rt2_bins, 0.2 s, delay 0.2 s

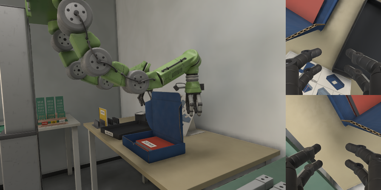R 605 -227 229, 4 0 -100, 51 86 2, 46, tips 18 -31 147, 18 31 147, -18 31 146, -18 -30 146. L 607 232 229, 3 1 -100, -51 86 -1, 45, tips 18 31 147, 18 -30 147, -18 -31 147, -18 30 147. Base. Camera -34 -911 388, 47 88 -7, 88 -47 -4

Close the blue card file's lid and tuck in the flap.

0 130 152 129 128 133 128 162 128 128 128 128 128 128 128 128 128 128 128 128 130 104 128 128 133 128 163 128 128 128 128 128 128 128 128 128 128 128 128 128 128 128
